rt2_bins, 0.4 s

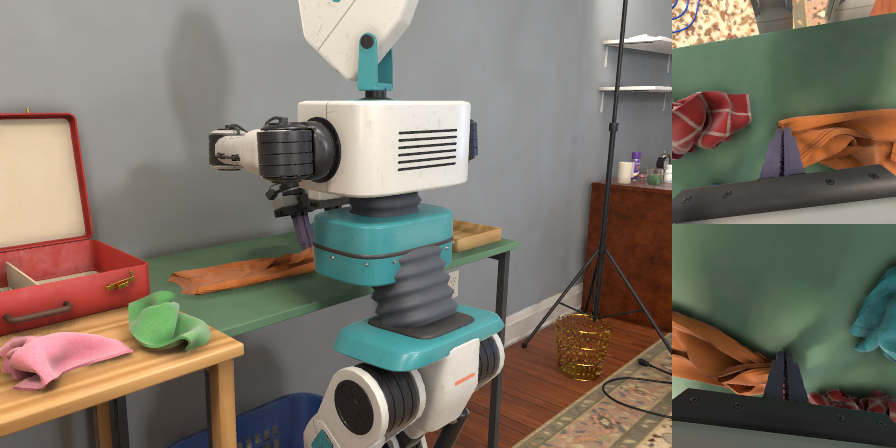R 428 -125 16, -37 -1 -93, 2 -100 0, 3. L 349 -137 44, 0 -1 -100, -1 100 -1, 3. Base. Camera -755 853 421, 73 -66 -20, -67 -74 0

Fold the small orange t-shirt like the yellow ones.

0 136 127 136 128 123 126 253 129 127 128 128 128 128 250 128 128 128
